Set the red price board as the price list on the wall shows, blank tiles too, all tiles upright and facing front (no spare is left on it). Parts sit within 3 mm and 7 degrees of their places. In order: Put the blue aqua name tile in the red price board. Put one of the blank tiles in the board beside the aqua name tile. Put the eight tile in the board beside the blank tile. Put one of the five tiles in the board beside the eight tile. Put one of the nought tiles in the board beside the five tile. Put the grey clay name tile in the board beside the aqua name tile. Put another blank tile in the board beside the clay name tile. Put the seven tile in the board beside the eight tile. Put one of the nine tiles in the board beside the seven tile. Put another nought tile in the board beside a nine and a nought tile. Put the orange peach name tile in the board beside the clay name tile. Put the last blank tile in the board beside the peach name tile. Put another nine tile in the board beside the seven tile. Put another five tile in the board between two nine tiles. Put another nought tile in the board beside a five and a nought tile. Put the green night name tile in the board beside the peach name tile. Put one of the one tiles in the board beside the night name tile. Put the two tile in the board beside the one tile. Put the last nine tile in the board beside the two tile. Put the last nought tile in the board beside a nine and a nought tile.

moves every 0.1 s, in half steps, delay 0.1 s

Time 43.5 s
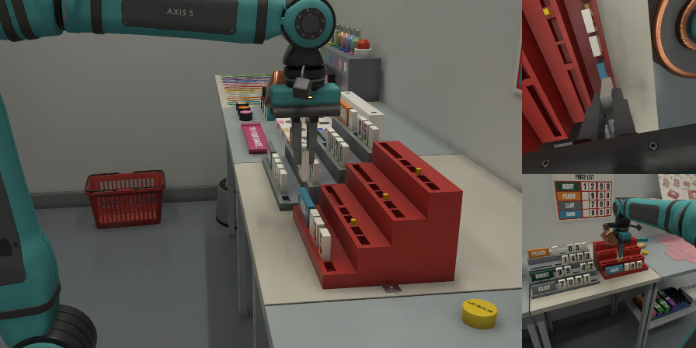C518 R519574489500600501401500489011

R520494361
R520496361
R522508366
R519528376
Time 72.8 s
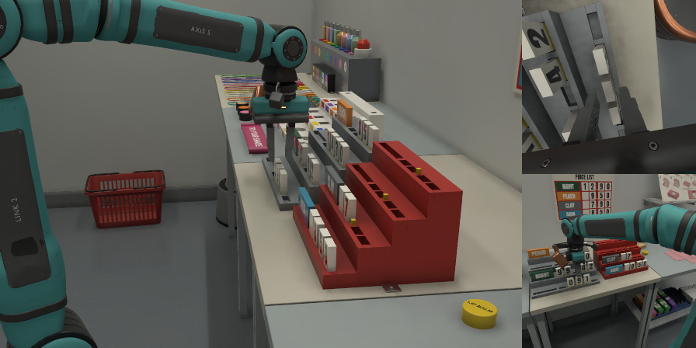C518 R509590547500600500401500489026

R498546499
R498552499
R498538499
hold
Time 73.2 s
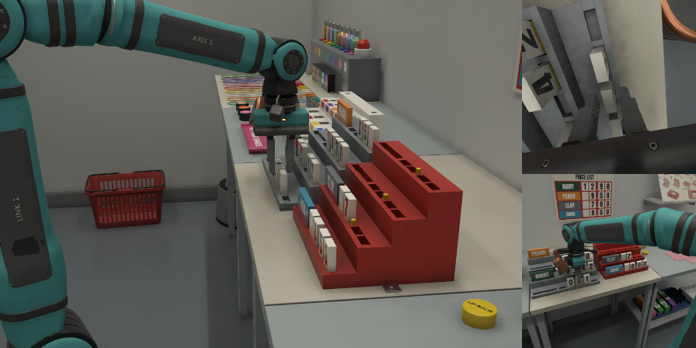C518 R509597547500600500401500489026

R498506499
hold
R498498499500500500474
hold
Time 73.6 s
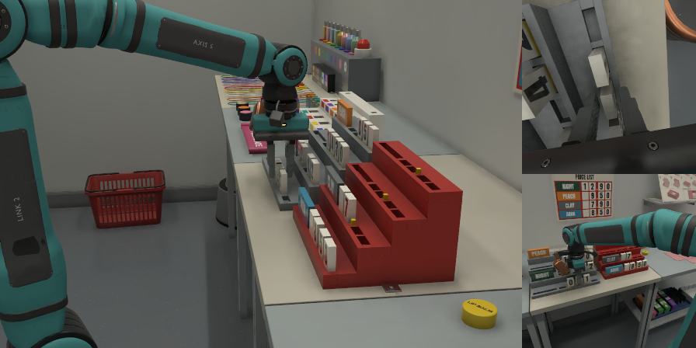C518 R509598547500600500401500489022

hold
hold
R496494499
R496474499
R498446499
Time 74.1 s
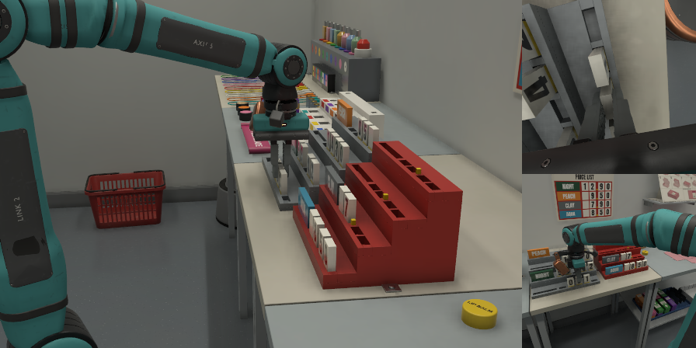C518 R509598547500600500401500489011

R500414497
R500396490
R509398464
R519412433
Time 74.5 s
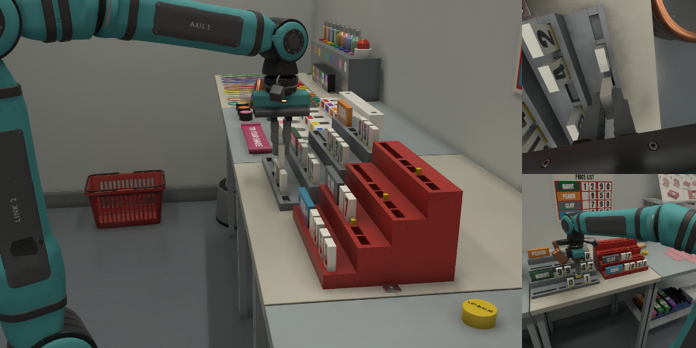C518 R510584547500600500401500489011

R527440403
R531462386
R533480380
R534486376
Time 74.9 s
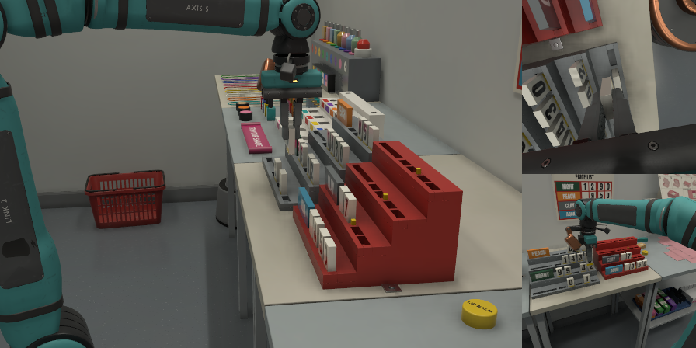C518 R515573530499600501401499489011

R534486376
R534486376
R536486377
R536486377
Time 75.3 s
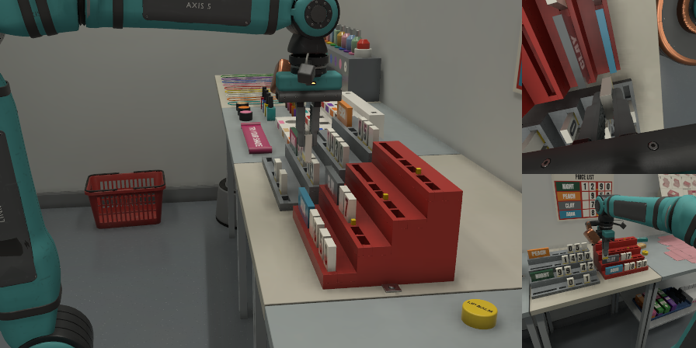C518 R521571508499600501401499489011

R537486375
R534486376
R537488375
R536488377
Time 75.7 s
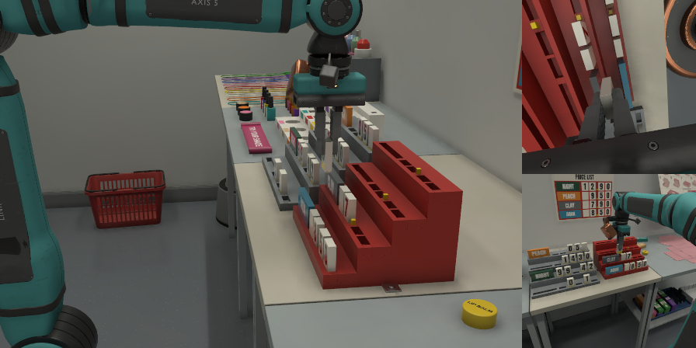C518 R528569487500600501401500489011

R536494377
R534504383
R526534408
R516562439
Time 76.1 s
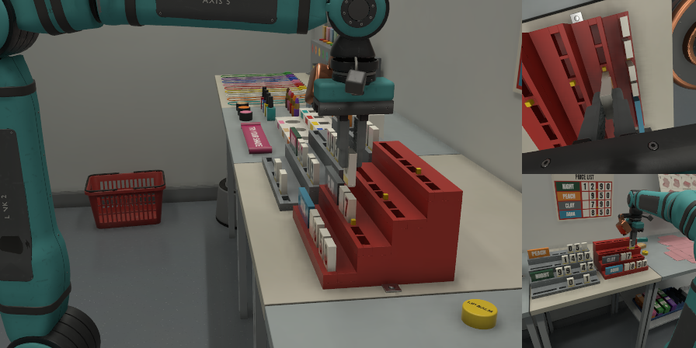C518 R535568466500600501401500489011

R506574471
R500566490
R498540499
hold
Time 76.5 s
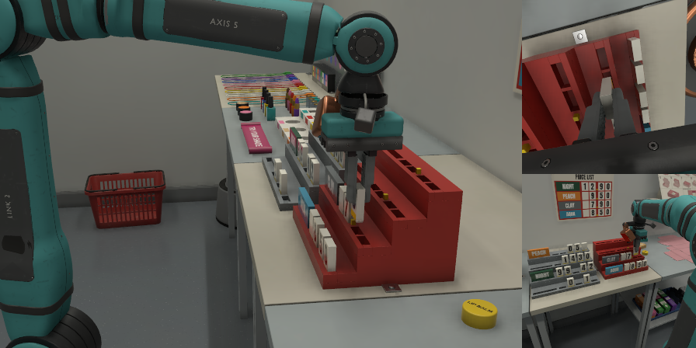C518 R537580460499600500401499489011

hold
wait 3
R498510499
R498522499
R499530502
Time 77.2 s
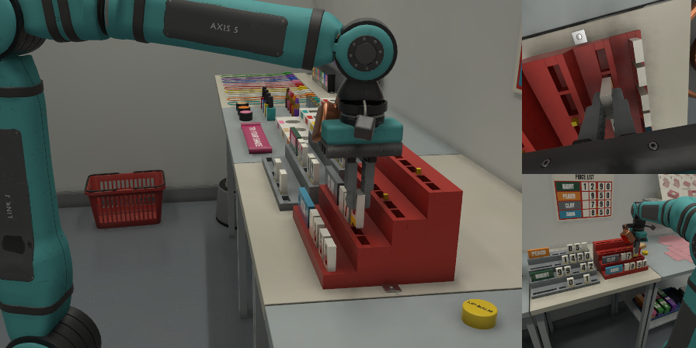C518 R537582460500600500401500489011

R499528502
R497518500
hold
hold
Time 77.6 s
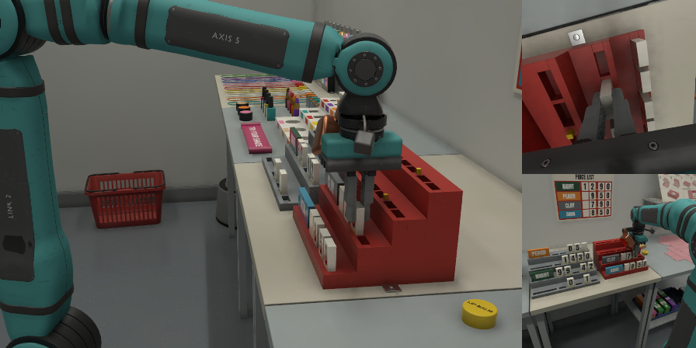C518 R537587460499600500401499489011

hold
R500498500500500500515
hold
hold
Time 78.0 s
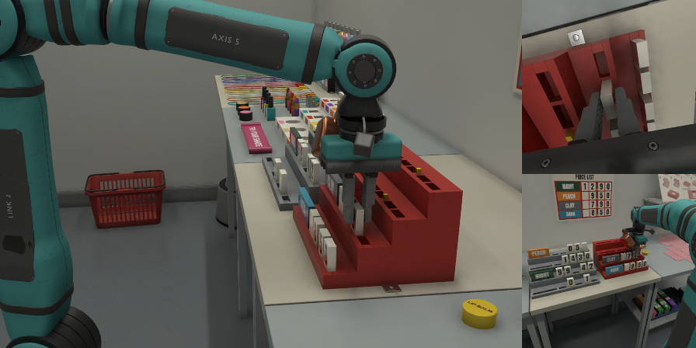C518 R537588460500600500401500489025

R497498500
R497484500
R497460500
R494438513
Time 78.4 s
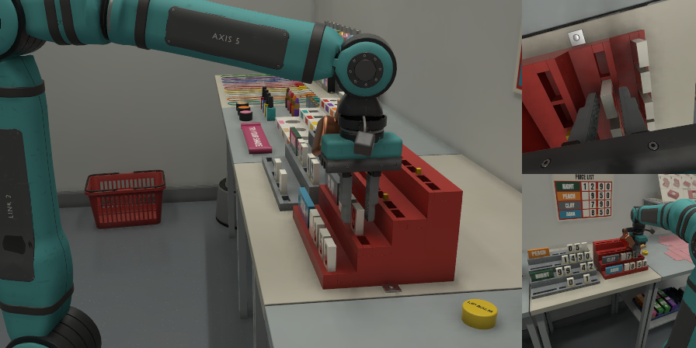C518 R537586460500600500401500489026

R486426540
R477436572
R470460600
R465488616
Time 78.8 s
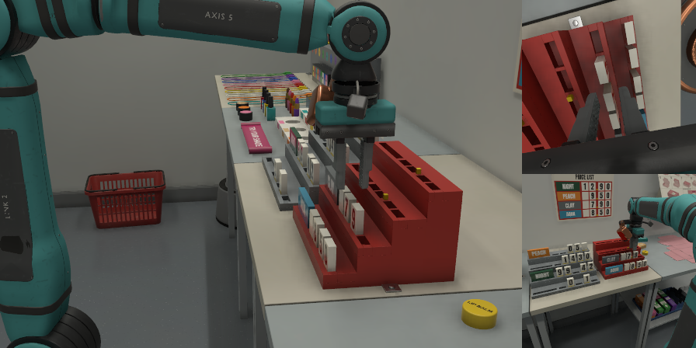C518 R534575468500600500401500489026

R464504623
R463512625
R463518625
R463518625
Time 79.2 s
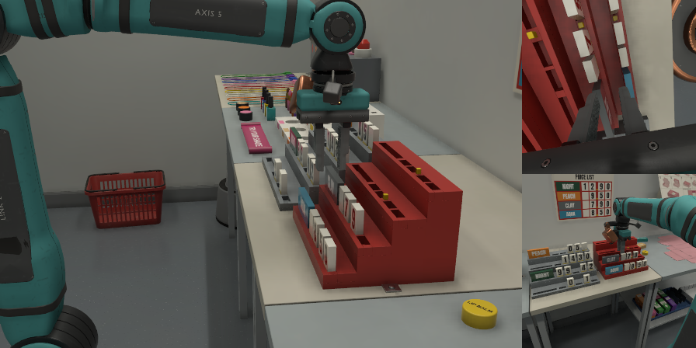C518 R528576490500600499401500489026

R463520625
R463520625
R463520625
R461520623
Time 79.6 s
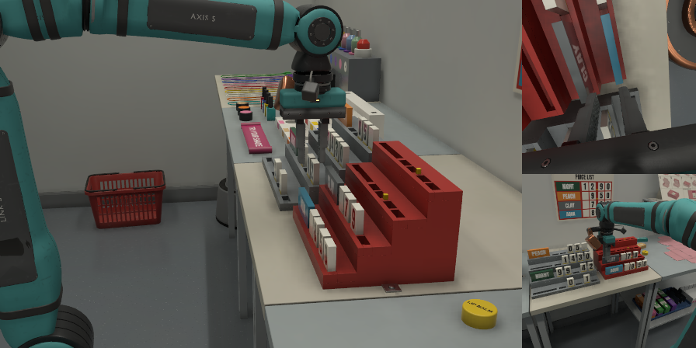C518 R522579512500600499401500489026

R463520625
R463520625
R463522625
R464524620
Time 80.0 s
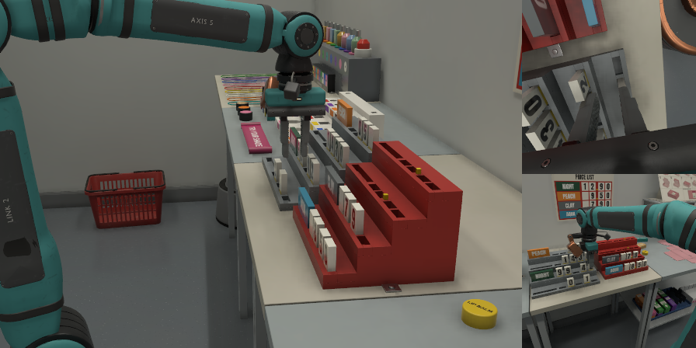C518 R515583534500600499401500489026

R466524612
R471524595
R478524575
R484520549
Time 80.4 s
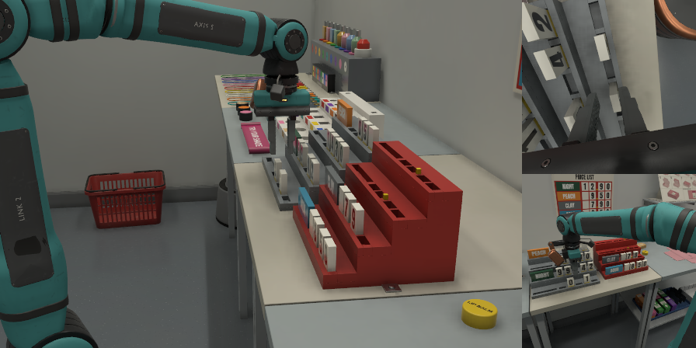C518 R509587553500600499401500489026

R491510524
R495502506
hold
hold
R498524499
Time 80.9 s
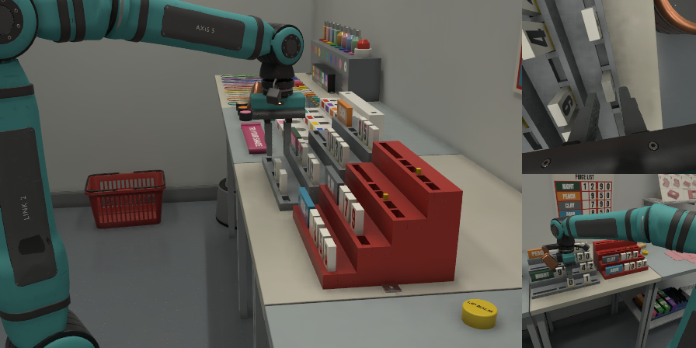C518 R508590557500600500401500489026

R498546499
R498552499
R498538499
hold
